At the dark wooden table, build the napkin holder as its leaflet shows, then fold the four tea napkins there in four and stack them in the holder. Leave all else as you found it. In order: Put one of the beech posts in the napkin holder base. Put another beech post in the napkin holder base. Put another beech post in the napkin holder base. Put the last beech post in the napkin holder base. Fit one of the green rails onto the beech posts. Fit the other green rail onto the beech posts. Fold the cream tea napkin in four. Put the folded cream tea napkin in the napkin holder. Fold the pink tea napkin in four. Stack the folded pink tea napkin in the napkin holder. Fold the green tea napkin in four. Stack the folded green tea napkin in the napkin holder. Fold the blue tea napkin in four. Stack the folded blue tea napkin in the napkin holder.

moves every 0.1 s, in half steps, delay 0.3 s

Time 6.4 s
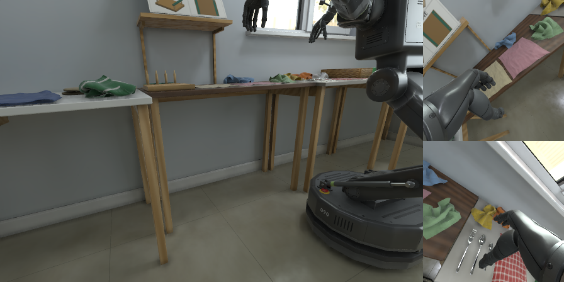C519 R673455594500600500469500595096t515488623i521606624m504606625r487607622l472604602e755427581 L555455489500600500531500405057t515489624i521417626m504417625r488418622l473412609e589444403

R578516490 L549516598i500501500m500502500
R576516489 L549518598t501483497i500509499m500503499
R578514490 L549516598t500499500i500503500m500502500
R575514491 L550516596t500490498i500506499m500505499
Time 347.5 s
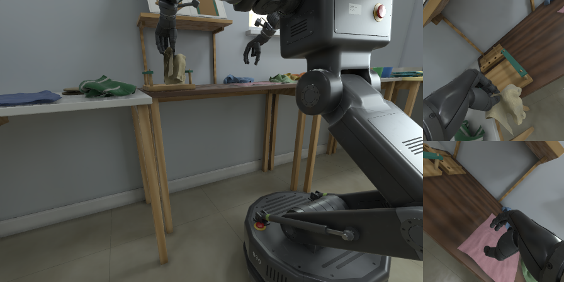C519 R558487536491599511441486580047t515516624i524578625m506578625r490540566l479539560e649411527 L463480478500600499542499409000t516461624i522448626m504450624r487453621l473451609e467446379

hold
hold
hold
hold
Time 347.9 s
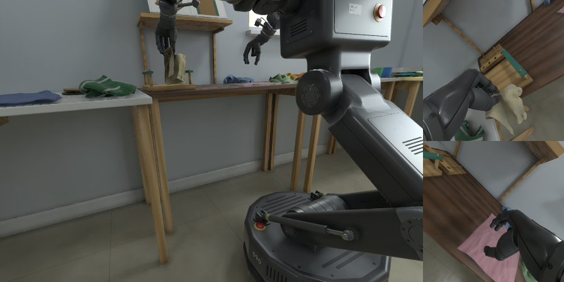C519 R558487536491599511441486580047t515516624i524578625m506578625r490540566l479539560e649411527 L463480478500600499542499409000t517461624i522448626m505450625r487453621l473451609e467446379

hold
L501500507
L496504516503500499500
L490508526
L486510534
L485510540
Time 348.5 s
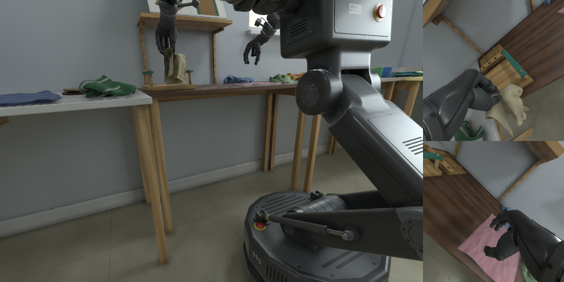C519 R558487536491599511441486580047t515516624i524578625m506578625r490540566l479539560e649411527 L463480478500600499541499409000t517461624i522448626m505450625r487453621l473451609e466446379

L484508542
L482504541e490508540
L482502541
L483504539
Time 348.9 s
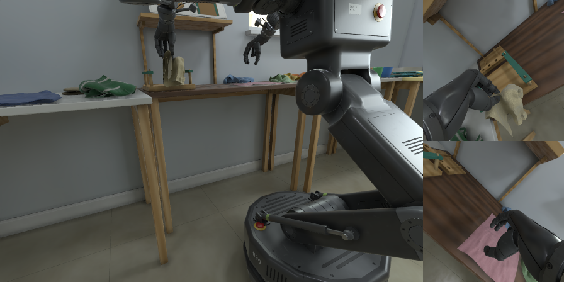C519 R558487536491599511441486580047t515516624i524578625m506578625r490540566l479539560e649411527 L460482485501600500541500409000t517461624i522448626m505450625r487453621l473451609e465449385

L485508540
L485510540
L485510540
L485514540
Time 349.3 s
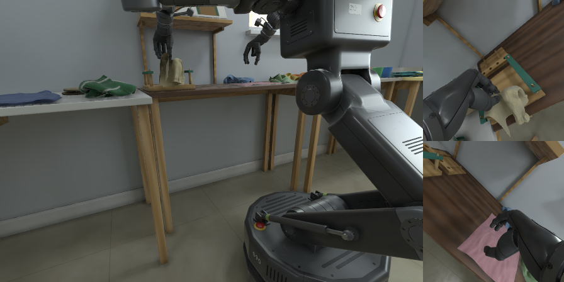C519 R558487536491599511441486580047t515516624i524578625m506578625r490540566l479539560e649411527 L456484493501600500541500409000t517461624i522448626m505450625r487453621l473451609e463450392

L484516537
L485518535
L486520534502500501500
L488522534
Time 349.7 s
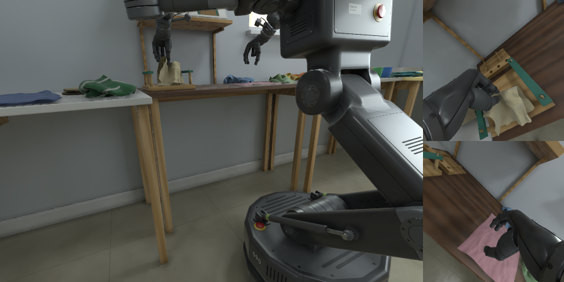C519 R558487536491599511441486580047t515516624i524578625m506578625r490540566l479539560e649411527 L453486501501600500541500409000t517461624i522448626m505450625r487453621l473451609e462453400

L488524534
L487526532
L488528530
L489530528e502508526
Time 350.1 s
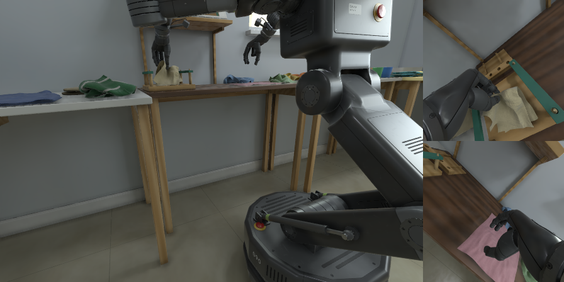C519 R558487536491599511441486580047t515516624i524578625m506578625r490540566l479539560e649411527 L450491507501600501541500409000t517461624i522448626m505450625r487453621l473451609e462455407

L490532526
L490532526
L491530525
L494526519
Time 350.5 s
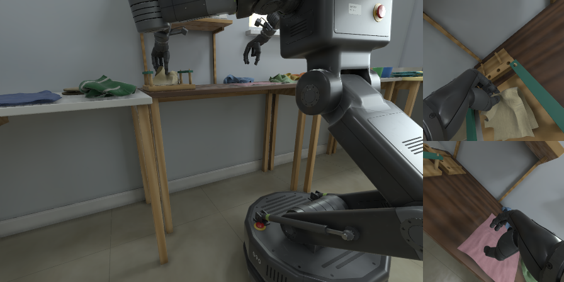C519 R558487536491599511441486580047t515516624i524578625m506578625r490540566l479539560e649411527 L447497513501600501541500409000t517461624i522448626m505450625r487453621l473451609e462458412

L497520514
L499510506
hold
hold
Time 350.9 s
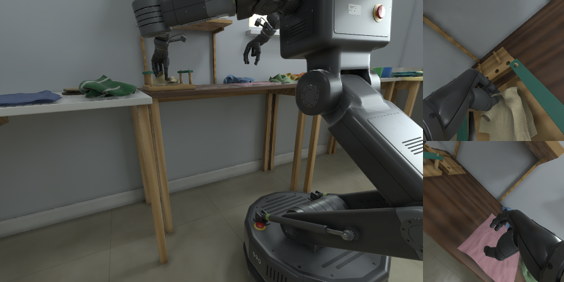C519 R558487536491599511441486580047t515516624i524578625m506578625r490540566l479539560e649411527 L445503518501600501541500409000t517461624i522448626m505450625r487453621l473451609e463460417

L501498498505500503500
L501500498511500506500
L502502496519500511500
L504502497526500512500
L503502495529500514500
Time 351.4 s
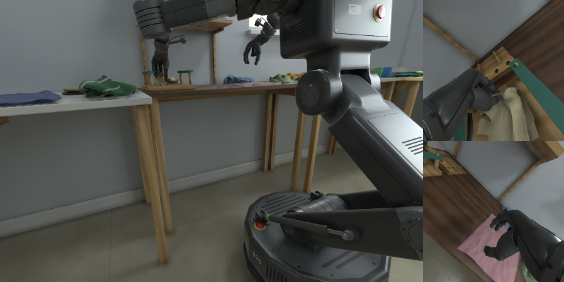C519 R558487536491599511441486580047t515516624i524578625m506578625r490540566l479539560e649411527 L445504519500600501541501409000t517461624i522448626m505450625r487453621l473451609e463461417

L503502495527500513500
L504502497524500511500
L503502499518500510500m500506497
L503502499
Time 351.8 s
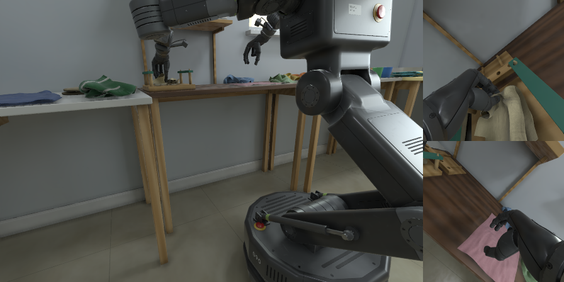C519 R558487536491599511441486580047t515516624i524578625m506578625r490540566l479539560e649411527 L444505519493598516541517410000t516461624i522448626m505450625r487453621l473451609e463462410

L503500499504500502500
Lt501479491
hold
hold
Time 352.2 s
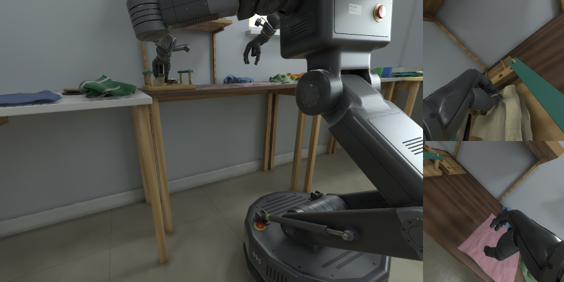C519 R558487536491599511441486580047t515516624i524578625m506578625r490540566l479539560e649411527 L444505519487595528539531413000t516461624i522448626m504450625r487453621l473451609e463463405

hold
Lt501486494i498509496m500501498r500496501l499496500
Lt500500499i499496499m500491500r500492500l497487501
Lt499511500i499488499m500487499r499482500l499481500
Lt499515501i499484500m500485500r500485500
Lt499515501i499487499
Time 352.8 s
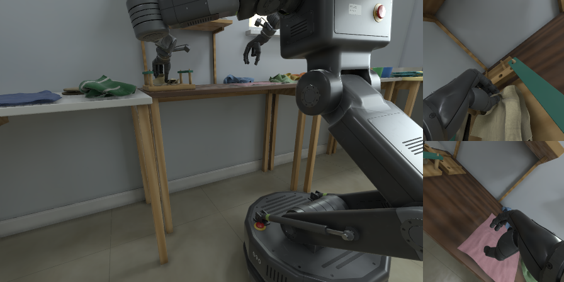C519 R558487536491599511441486580047t515516624i524578625m506578625r490540566l479539560e649411527 L444505519487595528539531413000t516460624i522447626m504449625r487451622l472449609e463463405

Lt500508501i500495500m500495501r501495500l501496499
Lt500505500i500501500m500499500l501498500
L501498498
Lt500503501
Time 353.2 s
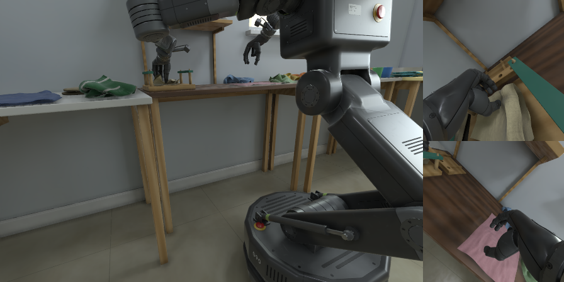C519 R558487536491599511441486580047t515516624i524578625m506578625r490540566l479539560e649411527 L444506519487595528539531413026t515473624i521431625m504433625r487434622l472432609e463463405

hold
hold
hold
hold
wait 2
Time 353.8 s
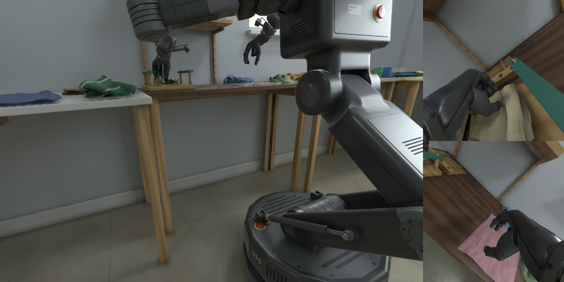C519 R558487536491599511441486580047t515516624i524578625m506578625r490540566l479539560e649411527 L444505519487595528539531413027t515474624i521433625m504432625r488432622l472430609e463463405

Lt499502500
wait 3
L503490499
L504480497498500499500
L505464496496500498500t499502501
L506452494495500497500t500499500
L506446494492500498500
L508448493490502497500
L510450494489504496500t500499500
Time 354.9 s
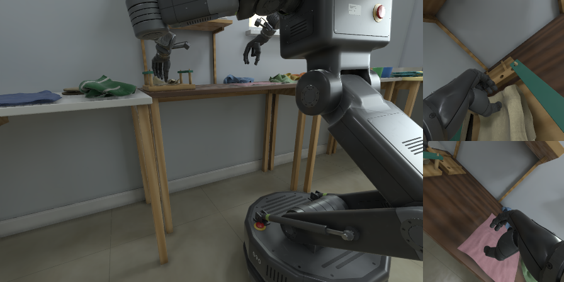C519 R558487536491599511441486580047t515516624i524578625m506578625r490540566l479539560e649411527 L444502518488596526540529413029t515476625i521433625m504432625r488432622l472430609e463462405

L511450492489506494500
L510450490489506496500e498478512
L510450490487506495500e498476512
L510450490487504495500
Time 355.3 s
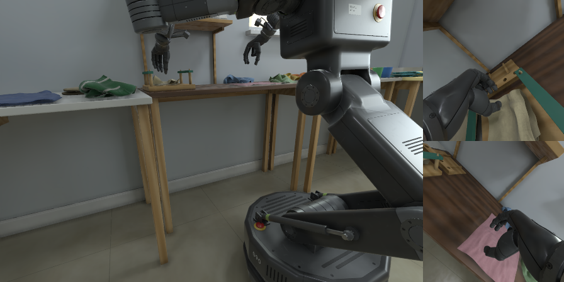C519 R558487536491599511441486580047t515516624i524578625m506578625r490540566l479539560e649411527 L446493517491597520539522411027t515474624i521433625m504432625r488432622l472430609e462459406

L512454491488504493500
L509460491490504497500
L508468493492504498500
hold
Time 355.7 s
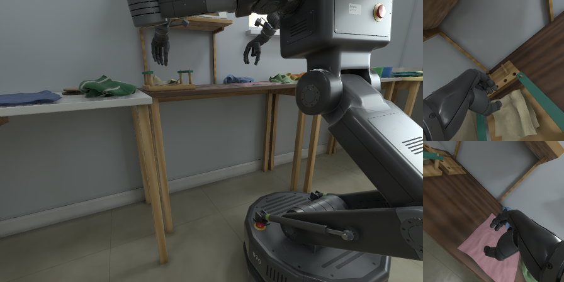C519 R558487536491599511441486580047t515516624i524578625m506578625r490540566l479539560e649411527 L447484515495599513536514408027t515474625i521433625m504432625r488432622l472430609e462455409

hold
L503496499
hold
hold
